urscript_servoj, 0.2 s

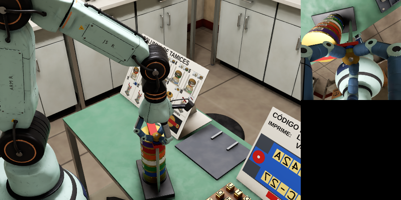R joints 33 0 123 2 53 123, 302 -192 254, 0 -1 -100, -92 -40 0, 19, tips 0 -18 131, 16 4 132, -12 13 132. Torso joints 321. Base. Camera -131 -763 922, 47 65 -59, 79 -61 -4
servoj([0.5722, 0.0015, 2.1477, 0.0370, 0.9302, 2.1400])
rq_move(221)
set_thumb([0.000, -0.018, 0.131])
set_index([0.016, 0.004, 0.132])
set_middle([-0.012, 0.013, 0.132])
set_torso([0.321])
set_base([0.000, 0.000, 0.0000])

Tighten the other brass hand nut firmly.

servoj([0.5695, -0.0008, 2.1477, 0.0363, 0.9328, 2.1599])
rq_move(248)
set_thumb([0.000, -0.007, 0.124])
set_index([-0.006, 0.006, 0.119])
set_middle([0.000, -0.007, 0.118])
set_base([0.000, 0.000, -0.0001])
